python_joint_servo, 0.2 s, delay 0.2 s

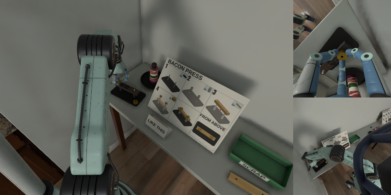R joints -27 47 70 -4 56 26, 542 281 85, 0 0 -100, 100 6 0, 22, tips 0 -19 146, 17 9 146, -16 10 146. Torso joints 283. Base. Camera -71 -189 811, 59 29 -76, 43 -90 -1
arm.servo_j([-0.468, 0.825, 1.228, -0.072, 0.978, 0.449])
arm.gripper.move(0.022)
arm.move_thumb(0.000, -0.019, 0.146)
arm.move_index(0.017, 0.009, 0.146)
arm.move_middle(-0.016, 0.010, 0.146)
torso.move(0.283)
base.move(0.000, 0.000, 0.000)

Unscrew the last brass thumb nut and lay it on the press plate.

arm.servo_j([-0.468, 0.821, 1.234, -0.073, 0.971, -0.506])
arm.gripper.move(0.007)
arm.move_thumb(0.000, -0.008, 0.142)
arm.move_index(0.003, 0.001, 0.139)
arm.move_middle(-0.003, 0.003, 0.139)
